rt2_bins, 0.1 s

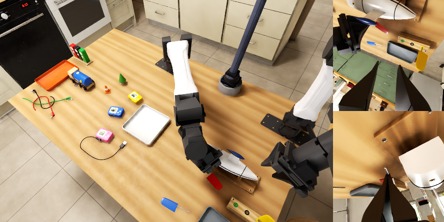R 398 152 41, 5 60 -79, -96 25 13, 1. L 351 300 195, 47 -34 -82, 7 93 -35, 35. Camera 640 259 711, -40 -45 -80, -67 74 -8

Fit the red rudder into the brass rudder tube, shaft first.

0 127 123 147 143 128 125 255 130 120 132 111 139 126 136
